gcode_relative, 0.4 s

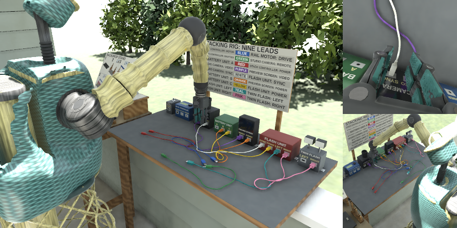R 830 -89 74, 1 0 -100, -3 100 0, 35. Base. Camera -338 -1051 739, 64 67 -38, 71 -70 -2

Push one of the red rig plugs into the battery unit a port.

G91 G1 X-64.8 Y47.4 Z4.5 A0.1 B0.1 C24.6 S35.1
